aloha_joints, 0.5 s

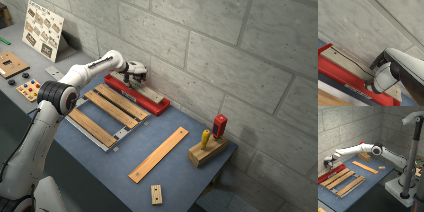R joints -41 58 54 -41 38 36, 751 531 943, 9 2 -100, 95 28 9, 30, tips 21 31 176, 21 101 178, 9 63 89, -14 60 80, -31 59 73. Torso joints 568. Base. Camera 251 -463 1875, 39 59 -71, 84 -54 2
[-0.708, 1.020, 0.934, -0.717, 0.655, 0.622, 0.22, 0.021, 0.031, 0.176, 0.021, 0.101, 0.178, 0.009, 0.063, 0.089, -0.014, 0.060, 0.080, -0.031, 0.059, 0.073, 0.568, 0.000, 0.000, 0.000]

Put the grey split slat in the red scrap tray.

[-0.742, 1.108, 0.866, -0.879, 0.717, 0.689, 0.11, 0.023, 0.054, 0.171, 0.024, 0.079, 0.173, 0.009, 0.063, 0.089, -0.014, 0.061, 0.079, -0.030, 0.059, 0.073, 0.568, 0.000, 0.000, 0.000]
